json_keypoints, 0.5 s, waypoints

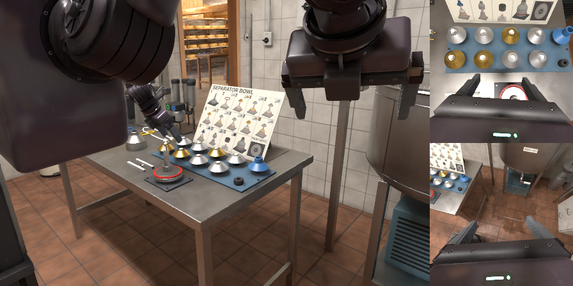R 272 -420 1154, 66 15 -73, 30 -95 8, 110. L 513 298 904, 50 -5 -87, -11 -99 0, 93. Base. Camera -118 -564 1250, 66 67 -34, 70 -71 -4
{"right": {"points": [192.6, -437.6, 1242.1, 252.8, -358.1, 1148.9, 291.9, -481.6, 1159.4]}, "left": {"points": [453.1, 304.6, 1008.3, 506.8, 241.9, 904.5, 518.9, 354.2, 904.4]}, "base": [0.0, 0.0, 0.000]}

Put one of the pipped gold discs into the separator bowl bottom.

{"right": {"points": [192.0, -437.4, 1242.2, 252.2, -358.0, 1149.0, 291.2, -481.5, 1159.5]}, "left": {"points": [536.8, 353.0, 944.8, 603.1, 302.4, 841.7, 593.6, 414.9, 842.2]}, "base": [0.1, 0.0, 0.000]}
